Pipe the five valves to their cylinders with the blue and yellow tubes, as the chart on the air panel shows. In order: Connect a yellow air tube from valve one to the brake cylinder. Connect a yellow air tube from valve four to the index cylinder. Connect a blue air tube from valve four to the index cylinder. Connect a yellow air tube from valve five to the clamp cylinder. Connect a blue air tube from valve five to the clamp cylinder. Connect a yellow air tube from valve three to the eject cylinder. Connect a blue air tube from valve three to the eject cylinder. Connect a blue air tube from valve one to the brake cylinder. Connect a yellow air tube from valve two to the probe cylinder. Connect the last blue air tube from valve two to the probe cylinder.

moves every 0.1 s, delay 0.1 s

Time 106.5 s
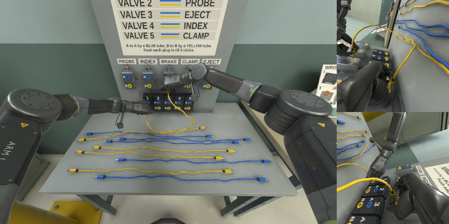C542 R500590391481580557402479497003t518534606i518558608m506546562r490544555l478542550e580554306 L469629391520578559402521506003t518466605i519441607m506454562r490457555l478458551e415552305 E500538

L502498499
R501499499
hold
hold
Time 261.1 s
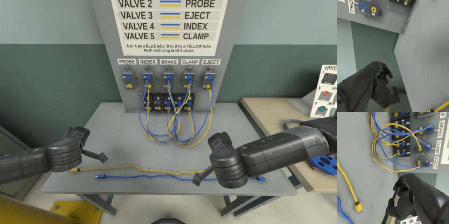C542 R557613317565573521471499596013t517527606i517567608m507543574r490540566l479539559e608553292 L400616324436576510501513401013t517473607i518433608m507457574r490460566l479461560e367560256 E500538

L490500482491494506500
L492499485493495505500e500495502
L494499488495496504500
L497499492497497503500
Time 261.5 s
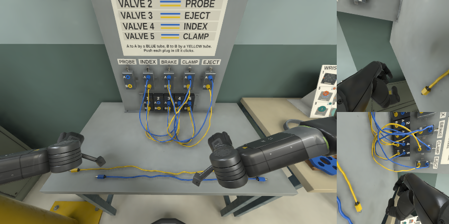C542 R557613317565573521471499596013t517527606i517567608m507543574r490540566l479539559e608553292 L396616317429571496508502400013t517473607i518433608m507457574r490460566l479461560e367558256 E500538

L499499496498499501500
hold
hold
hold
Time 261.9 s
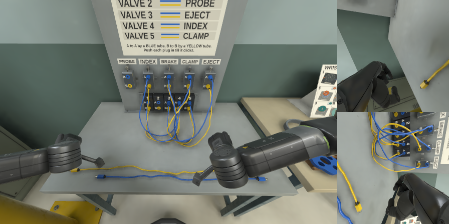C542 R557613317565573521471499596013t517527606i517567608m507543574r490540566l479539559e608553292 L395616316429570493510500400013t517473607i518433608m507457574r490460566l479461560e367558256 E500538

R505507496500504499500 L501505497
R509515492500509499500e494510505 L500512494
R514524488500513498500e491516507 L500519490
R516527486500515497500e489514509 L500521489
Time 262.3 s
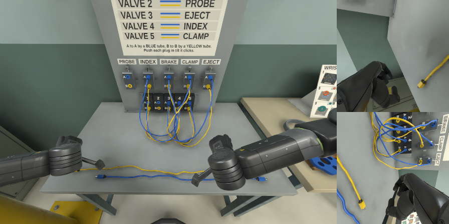C542 R561619313568572513483499598013t517527606i517567608m507543574r490540566l479539559e606556293 L395622313428570493510500400013t517473607i518433608m507457574r490460566l479461560e367560256 E500538

R516529486499516497500e486509511 L500522488
R515526487499515497500e482499513 L500520490
R514522488500511498500e487499509 L500518491
R511517490500506499500e494505503 L500515492
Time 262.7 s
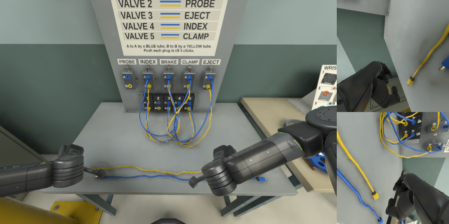C542 R566628308572570501499500600013t517527606i517567608m507543574r490540566l479539559e601558297 L394629310428570493510500400013t517473607i518433608m507457574r490460566l479461560e367562256 E500538

R507511494500503500500e499506500 L501509495
hold
hold
hold
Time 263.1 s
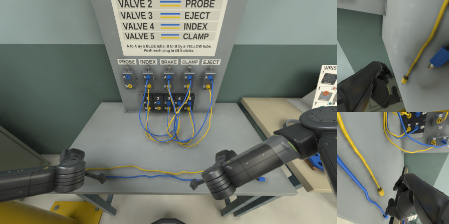C542 R568631307572570499502500600013t517527606i517567608m507543574r490540566l479539559e600560297 L394631309429570493510500400013t517473607i518433608m507457574r490460566l479461560e367563257 E500538

R500506499 L501505499
R500512499 L502511499
R500517499500501500500 L503516499500501501500
R500516500 L502516500500502501500
R500516500 L502516500
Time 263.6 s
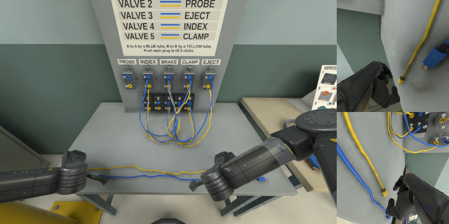C542 R567637307572570498503500600013t517527606i517567608m507543574r490540566l479539559e599564298 L395637309428569494508500400013t517473607i518433608m507457574r490460566l479461560e368565259 E500538

R500515500 L501515500
R500513500 L501512499
R501509500 L501508499
R501505499
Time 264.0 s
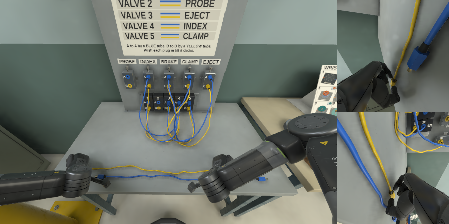C542 R567642307572569498503500600013t517527606i517567608m507543574r490540566l479539559e598568298 L395642309428569494508500400013t517473607i518433608m507457574r490460566l479461560e369567261 E500538

R501502499500500500500
hold
Rt501500500
hold
Rt501505500i501495500 Lt501496500i501505500
hold
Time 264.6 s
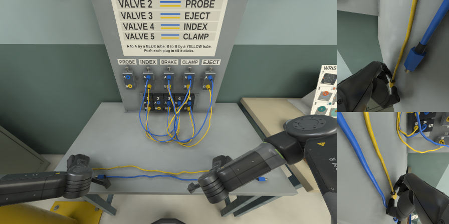C542 R567642307572569498503500600013t517527606i517567608m507543574r490540566l479539559e598568299 L395642309428569495508500400012t517472606i517433608m507457574r490460566l479461560e369567261 E500538

Li501505500
Ri501495500 L500501499t500498500i500505500
Rt501502500 Lt500498500i500505500
Rt501502500i501495500 Lt500498500i500505500
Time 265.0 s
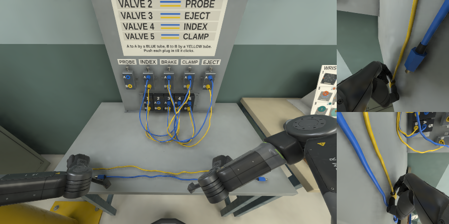C542 R567642307572569498503500600006t517532606i518562608m507543574r490540566l479539559e598568299 L395642309428569495508501400005t517468607i518439608m507457574r490460566l479461560e369567261 E500538

Ri500500501 Lt501498498i501504498
Rt501507497i501492497m500500499r500500499l500500499 L500502498t502489494i503511493m500500497r500500498l500500498
Rt503516491i503484491m500500497r500500497l500500497 Lt503481489i504518488r500500497l501500497
Rt504522487i505479486l501500497 Lt503480489i504519488m500500497r500500497
Ri504479487m500500497r500500497 Lt502480489i503520488m500500497r500500497l501499497
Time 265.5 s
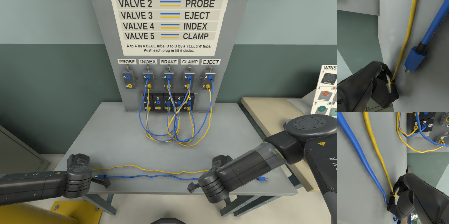C542 R567642307572569498503500600002t517535605i519559607m507543571r490540563l479539557e598568298 L395642309428569495508500400002t518466605i519441606m507457571r490460563l479461557e369567261 E500538

Rm500500497r500500497l501501498 Lm500500497r500500497
Rm500500497l501500498 Lm500500497r500500497l500500498
Rm500500497r500500497l500500498 Lm500500497r500500497l500500498
Rt503520488m500500497l500500498
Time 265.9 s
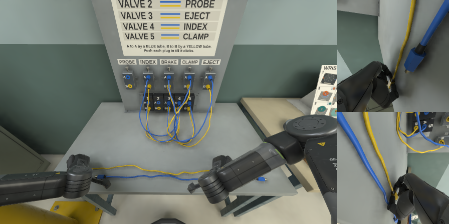C542 R567642307572569498503500600001t518535605i519560607m507543568r490540561l479540555e598568299 L395642309428569495508500400001t518465605i519441607m507457568r490460560l479460555e369567261 E500538

R501501500i504479487m500500497r500501497l500500498 L500500499m500500497r500499498l500499498
R501494500e499492502 L500495499
R501485500t503520487m500501498r500501498l500501498e502487501 L500488499500500500500
R500473501500497500500t502519488i504480487m500501498 L500478500500501500500t502482490i504519488m500499498r500499498l500499498
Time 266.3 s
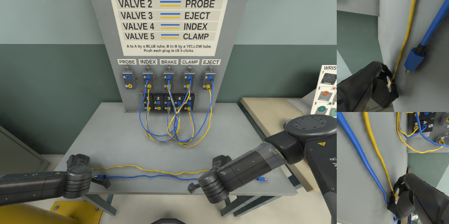C542 R567641307572569498502500600001t518535606i519559608m507543565r490540558l479540553e598565299 L395641309428569494508500400001t518465605i519441607m507457565r490460558l479460552e369567260 E500538

R498466503500493501500t501515492i503484491m500501498r500501498 L501471501500504499500t501487493i502515491
R494462510500487502500t500511495i502488494m500501498l500501499 L502467506500509498500t501491495i502511494m500499498r500499498l500499498
R490461518500483503500t500509495i502489495r500501499e515461490 L504466512500513498500t500493496i501510495m500499499r499499499l500499499
R486462524500481504500r499502499l500501499e515460487 L505467519501516497500r499498499
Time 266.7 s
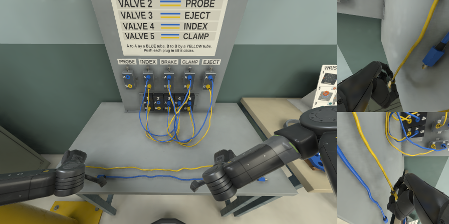C542 R565626311570571509488500599002t518535606i518559608m507545562r490541556l478541551e602554296 L396629311429571502498500400003t518466606i519441608m507455562r490458556l478458550e365562252 E500538

R484465527500480504500t501512493i503487493e514461485 L506470523501517497500t501490494i502511493
R482467528501480504500t501515492i503485492m500500501 L506472525500518497500t501487493i502513492r500499500l500500501
R479469527501480504500t502517490i502484490 L506473526500518497500t501485492i502515491
R475472525501480504500t502519489i501482488r500500501l500500501 L506473526501517497500t502483490i500517489
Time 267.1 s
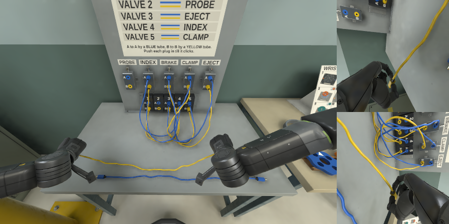C542 R558615321563574525465499594002t518535606i520559608m507545562r490543555l478542550e608541290 L398620320434573516477500403002t517466605i524442607m507455562r490457555l478458550e363559244 E500538

R470476524500480504500t503521487i504480486 L506473526501517496500t504481489i499518488
R465480522500480504500t503522486 L506473526500517496500t504480488i502520486
R462483521500480505500l501500500e494488500 L507473527500517497500
R460488517500480505500 L510475526501517497500i504519487
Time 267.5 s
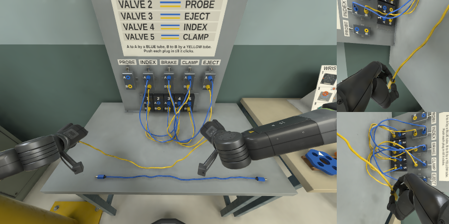C542 R544606332549577542439496579002t519535606i519559608m507545563r490543556l478542551e607535289 L401608332443576532453502412002t519465605i519442607m507455562r490457556l478458551e363557240 E500538

R458491516500480505500 L513476527501518497500
R457493514501480504500 L515477527500518496500
R457494514501480504500e485498510 L517479527500517496500
R456494514500480505500e484498510 L520482526501517497500
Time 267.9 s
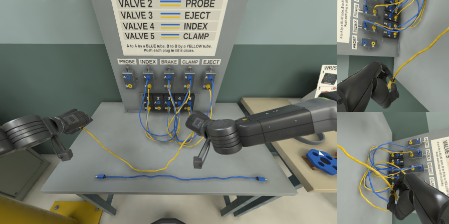C542 R528602338534578552422493562002t519535606i519559608m507545563r490543556l478542551e603533292 L406601342454578543436505423002t519465605i519442607m507455562r490457556l478458551e363556244 E500538

R457493514500480505500e485498509 L523485525501517497500
R457494513500480505500e484501510 L525487525500517497500e505491524
R457494513500480504500e482500511 L527487525500517497500e506489526
R457494514500480504500e480498511 L528488524500517497500
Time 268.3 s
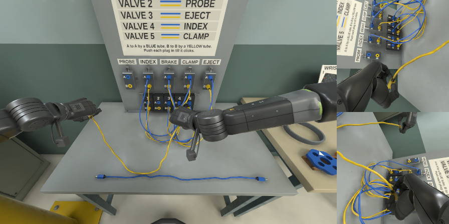C542 R510600344515580559409488540002t519535606i519559608m507545563r490543556l478542551e596532296 L415595352468580552421508440002t519465605i519442607m507455562r490457556l478458551e366552252 E500538

R458496516500480505500e477500512 L529490523500517496500
R460501520500480505500 L528491523501518496500
R465507525500481505500 L528490523501518497500
R473517531500482504500 L528491523500517497500
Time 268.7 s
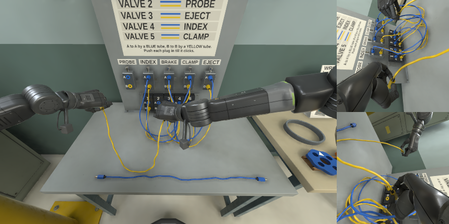C542 R491600353493580560402483511002t519535606i519559608m507545563r490543556l478542551e587533300 L428592363487580558408512462002t519465605i519442607m507455562r490457556l478458551e370550263 E500538

R482524536500485504500 L528491524500517497500
R491532540500490502500 L527492525500517497500
R496536541 L526494527501518497500
R498537541 L524496528501517496500
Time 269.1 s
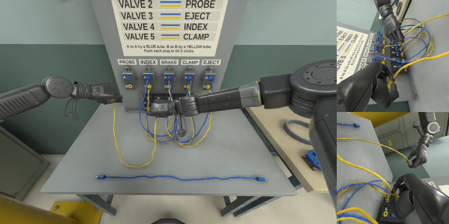C542 R486609365482580558402480497002t519535606i519559608m507545563r490543556l478542551e576538306 L437589372501581559403515481002t519465605i519442607m507455562r490457556l478458551e377552275 E500538

R499535540 L521499530501517496500
R499531537 L517501530501514497500
R499527534 L513502530501511498500
R500521530 L508502526
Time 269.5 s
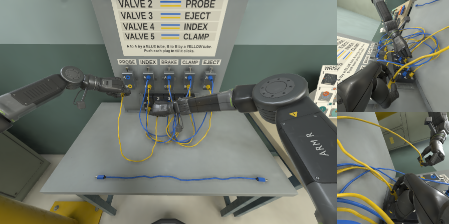C542 R485624382482580558402480497002t519535606i519559608m507545563r490543556l478542551e563548309 L446590385519580557402520503002t519465605i519442607m507455562r490457556l478458551e388558289 E500538

R501515526t502519488i504480487e477527503 L505500522500502500500e525500522
R501510520t501518489i503481488r500501499 L503499518
R501507515t501514492i503485491m500500499 L502498515t500485492i503516489l501500500
R501502509t501517490i504483489 L501499508t500489494i502513492m500499499r500499499l500500499
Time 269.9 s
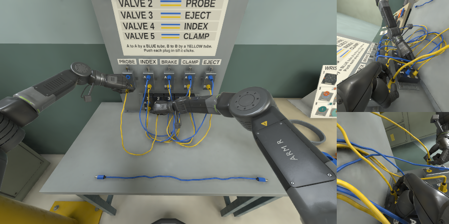C542 R485629390482580558402480497002t519535606i518559608m507545563r490543556l478542551e555556310 L447590392520580556402521505002t519465605i519442607m507455562r490457556l478458551e397557295 E500538

Rt501519489i504481488 Lt499493497i501509495
Rt501515492i504484491
Rt500511495i502488494l500500499 Lm500501501l501500500
Rt500510495i502489494
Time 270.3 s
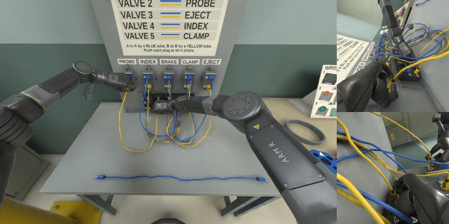C542 R485629392482579558402480497002t519535606i518559608m507545562r490544555l478542551e554557310 L447590394520580557402521505003t517466606i518441608m507454561r490456555l477458550e397558296 E500538

hold
Rm500500501l500500501 Lt501492496r500501501
R502500498
L501498499
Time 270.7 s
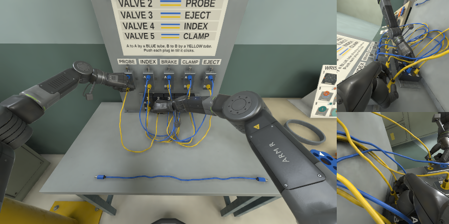C542 R485629392482579558402480497002t518535606i518559608m507545562r490544555l478542550e554557310 L447590394520580557402521505003t517466606i518442608m507455562r490457555l478458550e397558296 E500538

hold
hold
hold
R501498502503498501500 L502499501500501500500
R501498505505497501500e502515500 L503500502499502501500
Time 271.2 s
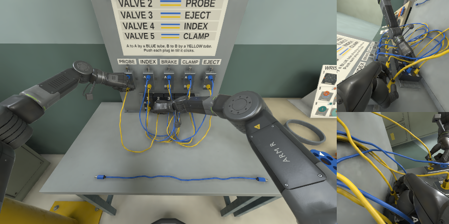C542 R485629392482579558402480497003t518535606i518559608m507545563r490544555l477542551e555558310 L447590394520580557402520505003t517466606i518442608m507455562r490457556l478458550e398558296 E500538

R501498506505497501500 L503500503
R501498505t501512493i503488493l501500500 L502499503
R500498503t501511494 L501498503500500500500
R500499503i502489494 L501498502
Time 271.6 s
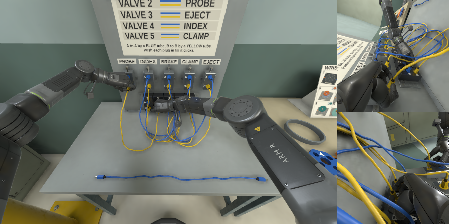C542 R485629395480576562402480493002t519535606i521559608m507545563r490544555l478542551e554561310 L447590396520581556402520507003t517466606i518442608m507455562r490457556l478458550e401558298 E500538

R501498504t500512494i499488494e494509500 L501498503500501500500
R502498505500499501500t500515492i499486492e495511499 L500499505500502500500
R503498506500498501500t501517491i501484491e492513499 L500499507
R503498508500498500500t501519489i502483489e489513498 L500498507501502500500t501491495i502510494l500500501
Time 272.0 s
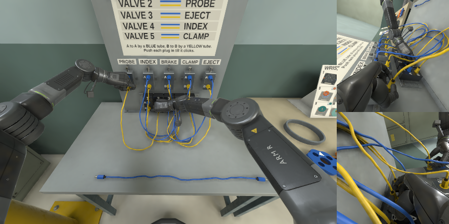C542 R485629397478576561403479492002t519535606i519558608m507545563r490544555l478542551e553564310 L447590398522581555402520509003t518466606i518442607m507455562r490457556l478458550e405558301 E500538

Rt501521487i503481487e491510499 Lt501488494i503512492
R504499505t502522486i505479486 L500500503500500500500t501486493i503514491
Rt501522486 Lt502484492i502516490
R504499504 Lt502482490i500517489
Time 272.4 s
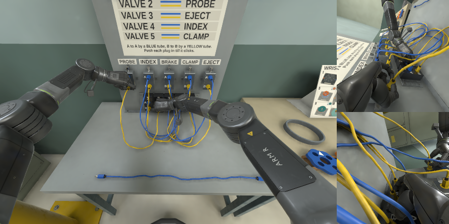C542 R485629398478576561403480490002t520535606i518559608m507545563r490544555l478542551e552567310 L447590399523580556403521510003t518466606i520442607m507455562r490457556l478458550e407558303 E500538

Lt502480488i503520486
L501500503
hold
hold
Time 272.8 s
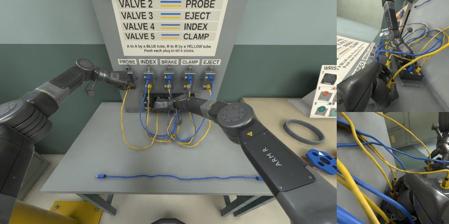C542 R485629398478576561403480490002t520535606i518559608m507545563r490544555l478542551e552567310 L447590399523580556403521510002t518466606i519442608m507455562r490457556l478458550e407558303 E500538

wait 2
R504498503t500515492i503485492 L501500502t501487493i502514491
R503498501t500504498i501496498 L501500501t500497499i500504499
R503498500t500499500i500501500 L501500500t500501500i500499500l499500500
R502498499t500498500 L502500498t500502500i499498500l499500500
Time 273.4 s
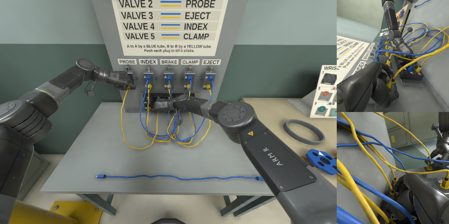C542 R485629397478576561402480491004t520534606i518560608m507545563r490544555l478542551e553566310 L447590399523580556403521510003t518466606i519441608m507455562r490457556l478458550e406558302 E500538

R502499496t500498501i499501500 L502499495t500502500i499498499l501500500
R502498491t500498501i500501500 L502500491l501500500
R502498488t500498500i500501500 L501499488t500501500
R501498487t500499499 L500498488t500501499
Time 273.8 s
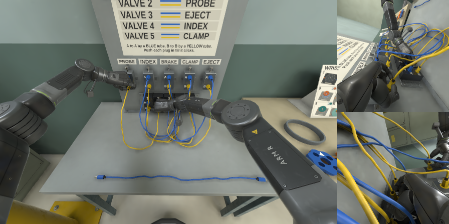C542 R485629395479576561402480491007t520532607i518561608m507545563r490544555l478542551e557563309 L447590396522580555403520510006t518468606i518439607m507455562r490457556l478458550e402558299 E500538

R501498490t500501498 L501497491
Rt499501499i500501500m500499504r500499502l500499501 Lt499500500i500499500m500501504r500501502l500500502
Rt498500500m500499506r500497504l501498505 Lm500501506r500502506l500501503
Rt498500500m500500506r500498504l500499503 Lm500500506r500501505l501502506
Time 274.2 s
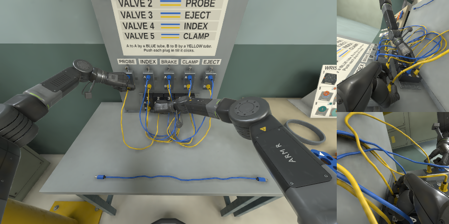C542 R485629392479576561402480491006t520532606i518562608m507544565r490543557l478541551e559562310 L447590394522580555403520510007t518469605i518438607m507456565r490458557l478458551e400558298 E500538

Rt498500500m499500506r500498507l501499505 L501499499t500500501m500500506r500501503l500501503
Rt498500500m499499505r500499505l500500503 Lm500500506r500500502l501502504
Rm500499504r500499504l500500503 Lr500500502
R500498499m500500502r500500502l500500502 L501498497r500500502l501501503
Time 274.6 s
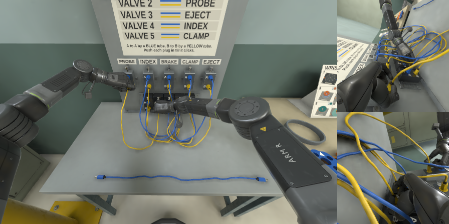C542 R485629392479576561402480491006t517532606i518563608m506543572r490540564l478540557e559562310 L447590394522580555403520510007t518469607i518438607m507456573r490459562l478461557e400558298 E500538

Rt499499501r500500502 Lr500500502
R500498498m500500501 Lr500500502l500500502
R501498498t500500501l501499501 L501499499
Rt501500500 Lr500501501
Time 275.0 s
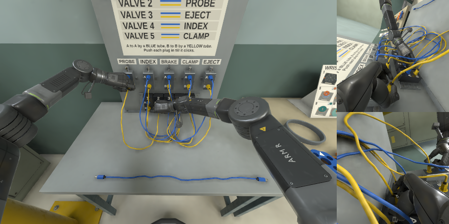C542 R485629392478576561402480491007t516531607i518563608m506543574r490540566l478540559e559562310 L447590394522580555403520510007t518469607i518438607m507456574r490459565l479461559e399558297 E500538

Lr500501501
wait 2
Rt500505500i500494500 L502499499t500495500i500504501
R500498499
Ri500494500 Li500505500
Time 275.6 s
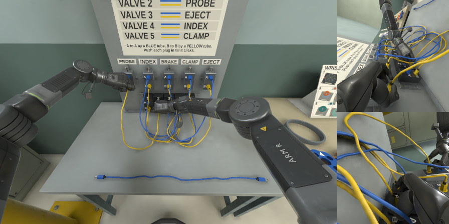C542 R485628392478576561403480491001t517534607i518558609m506543574r490540566l479539559e559562310 L447590394522580555403520510002t518466607i518440608m507456574r490460566l479461560e400558297 E500538

Rt500499500i501494500 Lt500498500i501505500
R501498502t500497499i501494499 L501498501i501505500
R502498506t500501498i501496497 L501498504t500503500i501505500
R504499509t501510495i502491494m500500497r500501498l500500498 L502498507t500494496i501508495m500500499r500500499l500500499
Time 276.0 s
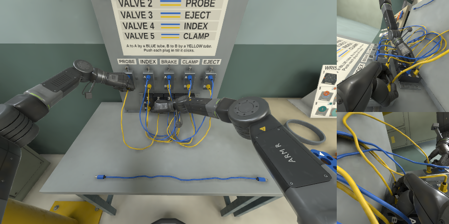C542 R484628393478576561403480491000t519533606i519553608m506543574r490540566l479539559e558562310 L447590395522580555403520510000t518465607i519445609m507456574r490460566l479461560e401558298 E500538

R505499512t501518492i503486490r500500497 L501499509t501484490i503515489m500500497r500500497l501500497
R505499514t500522487i503480485m500500497r500500497l501500497 L500500510t502477486i505519485
R506499517t500522486i503479484m500500497r500500497 L500501511m500500497r500500497l501499497
R507499519m500500497r500500497l501501498e486515498 L500501513m500500497r500500497l501500497
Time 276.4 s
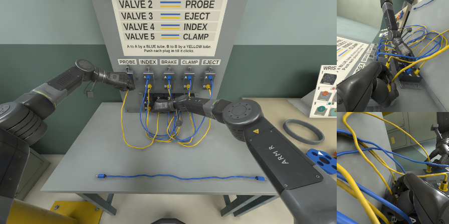C542 R484628396478576561403479490000t521534606i520554608m506543570r490540563l479539556e554565312 L447590398523580555403520510000t519463605i519446607m507456571r490460563l479461557e405559303 E500538

R507500519t500523486i504479485m500500497r500500497l500500498e486516497 L500501514m500500497r500500497l500500498
R508501517m500500497r500500497l500500498e490512498 Lm500500497r500500497l500500498
Re491507498
Ri504480487m500500497r500501497l500501498 Lm500500497r500499497l500499498
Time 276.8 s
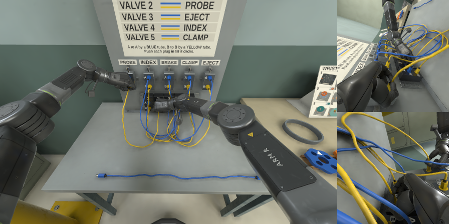C542 R484628398477576560403479489000t523535606i520553606m506543566r490540559l479540554e552568312 L448590400523580555403520510000t519462604i519446607m507456567r490460559l479461554e408559305 E500538

hold
Lm500500497l500499498
Rm500501498r499501499l500501499 Lm500499498r499499499
hold
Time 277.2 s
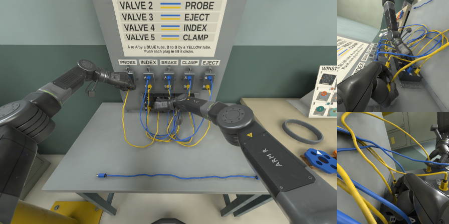C542 R484628398477576560403479489000t523535606i520553606m506544563r490542557l478541552e551569312 L448590400522580555403520510000t519462604i519446607m507455563r490459557l478459552e408559305 E500538

hold
R509501513t500522487i504481488m500501500r500501499l500501499 L499500508t501481489i504519487r500499499l500499500
R509501508t498515493i502489493m500500503r500500501l500500501 L499500505t500488494i502511492m499500502r500500501l500500501
R509501504t497502499i500503500m500500506r500499504l501498503 L500500502t499501500i500497499m499502507r500501506l501501505
R509499499t496493501i498512502m500499510r500498508l500498505 L500499498t498509503i498488501m500500508l501502507
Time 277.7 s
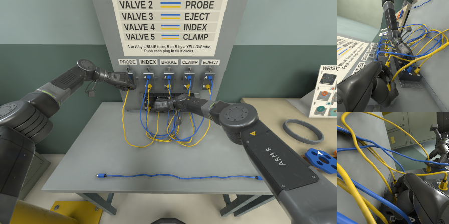C542 R485628397478576561403479490000t522536606i519555606m506544566r490541558l478541553e555566311 L448590399522580555403520510000t520462603i520445606m506456566r490459559l478460553e406559303 E500538

R509494494t495491501i498512502m500499508 L499495495t498511504i497487502m500500506
R508486489t495489503i498511502r500500504l500500502 L498489491t497512505i497488502m500500505r500500502l500500504e487492492
R507478481t496492500i498508501r500500502l501500502 L497483484t499505501i499496501r500500502l500500502
R506472471i499502501r500500502 L496480477t500501499i500501500r500500502
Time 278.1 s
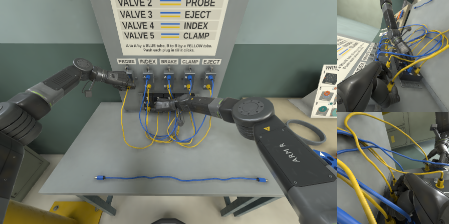C542 R487624390478576561403480491016t516526607i517570608m506543574r490540565l478540557e564559309 L446586393522580555403520510015t517474608i517431608m506456574r490460564l479461560e399556296 E500538

R505468461i500498500l500500502 L496485469r500500502
R503466455 L497491463500499500500t500499499r500500502
R502467451t500499500l500500501 L498497463500495501500
R501468451t501501500 L498501466500490502500e470492470
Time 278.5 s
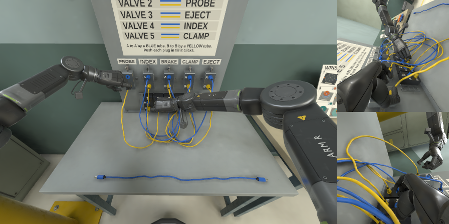C542 R488613376478576562403480491017t515523606i517567608m506543574r490540566l478540559e576545307 L444583382520580556402520507014t517473606i517433608m506456574r490460566l479461560e387555287 E500538

R502469451t502503500 L499502469500486503500
R504470451500502500500t502503500l501499501 L499502470500484503500
R510474453499509499500 L499503471500484503500
R519480457499515498500 L498505471500484503500
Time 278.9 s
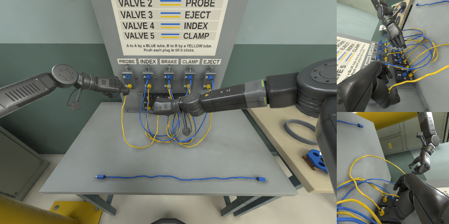C542 R490601358481576562402480495014t517526606i517567608m506543574r490540566l479539560e584530301 L443585371505581559402515487013t517473606i517433608m506456574r490460566l479461560e377550276 E500538

R530489464499519497500t500501500 L498506471500484503500
R539498471499520496500 L498508472500483503500e490487479
R545505477499521496500 L498510473500483503500e492491483
R547508482499521497500e525505489 L497511474500483503500e493496485
